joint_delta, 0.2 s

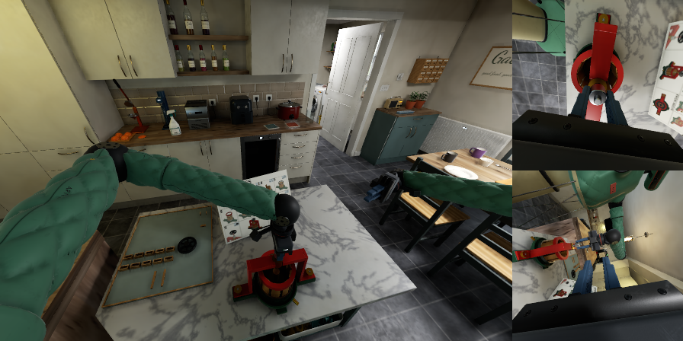R joints 85 79 -107 94 -6 97 -22, 592 -484 379, -40 91 0, 0 0 100, 20. L joints 88 15 -104 124 79 -79 -160, 484 -126 253, 0 0 -100, 100 1 0, 29. Torso joints 907. Base. Camera 152 -17 825, 82 -8 -56, -10 -99 0

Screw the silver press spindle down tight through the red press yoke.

L500500500499501500499515 B500500500
